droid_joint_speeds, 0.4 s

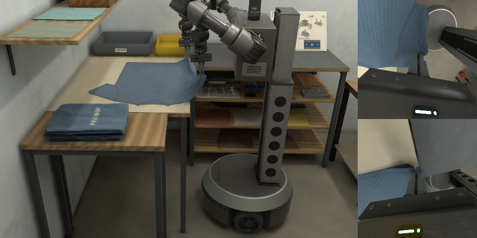R joints 121 63 -128 116 -78 11 45, 409 -450 61, -8 0 -100, -99 -7 8, 3. L joints 124 1 -107 134 -52 17 -43, 303 38 117, -8 -1 -100, -99 -7 8, 3. Torso joints 632. Base. Camera 257 1943 803, 8 -89 -45, -100 -9 0

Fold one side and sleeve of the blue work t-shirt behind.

[-0.03, -0.14, 0.01, -0.19, -0.06, 0.15, -0.08, 0.99, 0.03, 0.16, -0.05, -0.33, -0.06, 0.35, -0.43, 1.00, 0.000, 0.000, 0.000, 0.000]
